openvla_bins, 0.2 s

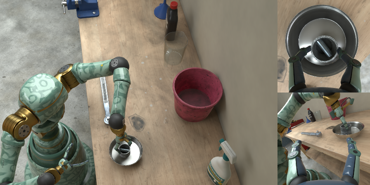R -251 256 1576, 67 -56 49, 69 70 -15, 83, tips 0 -50 96, 0 49 97. L -62 247 1661, 17 74 65, -77 51 -38, 44, tips 0 29 96, 0 -26 97. Camera 1567, 3 -56 -83

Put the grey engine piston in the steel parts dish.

128 128 128 128 128 128 255 128 128 128 128 128 128 128 128 128 128 128 128 98 128 139 130 128 112 132
